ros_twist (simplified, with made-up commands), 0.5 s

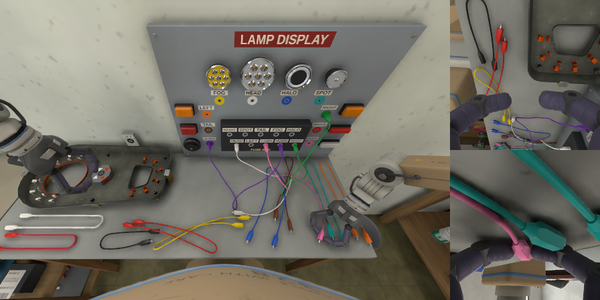R 226 -314 851, -43 50 -75, -77 -64 0, 14, tips 0 -18 128, 0 13 129. L 322 351 1070, 3 -30 -95, 99 12 -1, 26, tips 0 22 130, 0 -21 130. Base. Head 0 50. Camera 92 1 1470, 64 0 -77, 0 -100 0

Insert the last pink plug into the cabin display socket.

right_twist: {linear: {x: 0.001, y: 0.000, z: 0.000}, angular: {x: 0.00, y: 0.00, z: 0.00}}
right_gripper: {position: 0.000}
right_thumb: {thumb_x: 0.000, thumb_y: 0.028, thumb_z: -0.014}
right_index: {index_x: 0.000, index_y: -0.035, index_z: -0.026}
left_twist: {linear: {x: 0.001, y: 0.000, z: 0.000}, angular: {x: 0.00, y: 0.00, z: 0.00}}
left_gripper: {position: 0.026}
left_thumb: {thumb_x: 0.000, thumb_y: 0.000, thumb_z: 0.000}
left_index: {index_x: 0.000, index_y: 0.000, index_z: 0.000}
cmd_vel: {linear: {x: 0.000, y: 0.000}, angular: {z: 0.000}}
head: {pan: 0.00, tilt: 0.00}
